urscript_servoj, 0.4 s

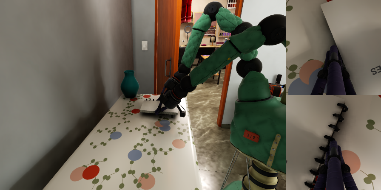R joints 61 1 24 123 -46 -23 -26, 340 -537 39, 60 -23 -77, 5 -94 33, 2. L joints -47 62 13 77 13 5 -7, 463 -412 38, 24 -59 -77, -67 -68 31, 2. Torso joints 228. Camera 985 213 451, -53 -77 -36, -82 57 -2
servoj([1.0584, 0.0188, 0.4235, 2.1443, -0.8063, -0.4024, -0.4490]) # right
rq_move(250) # right
servoj([-0.8281, 1.0791, 0.2328, 1.3487, 0.2319, 0.0877, -0.1187]) # left
rq_move(250) # left
set_torso([0.228])

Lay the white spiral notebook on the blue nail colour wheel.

servoj([1.0902, 0.0518, 0.4431, 2.1269, -0.8189, -0.4407, -0.4674]) # right
rq_move(255) # right
servoj([-0.8431, 1.0910, 0.2787, 1.3109, 0.3040, 0.0717, -0.1778]) # left
rq_move(254) # left
